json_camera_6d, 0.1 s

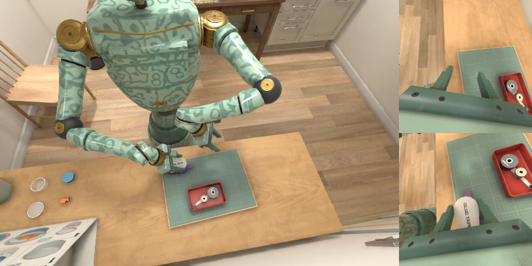R -84 130 854, 58 27 77, 22 86 -47, 54. L 78 42 843, 60 45 66, -13 87 -48, 58. Base. Camera 1727, 2 -48 -88
{"right": {"position": [-0.084, 0.130, 0.854], "rotation": [0.784, -0.439, -0.438, 0.216, 0.855, -0.471], "gripper": 0.054}, "left": {"position": [0.078, 0.042, 0.843], "rotation": [0.789, -0.203, -0.580, -0.128, 0.869, -0.478], "gripper": 0.058}, "base": [0.000, 0.000, 0.000]}

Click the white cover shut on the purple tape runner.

{"right": {"position": [-0.079, 0.140, 0.862], "rotation": [0.784, -0.440, -0.438, 0.213, 0.853, -0.476], "gripper": 0.044}, "left": {"position": [0.077, 0.041, 0.844], "rotation": [0.789, -0.203, -0.580, -0.128, 0.869, -0.478], "gripper": 0.058}, "base": [0.000, 0.000, 0.000]}
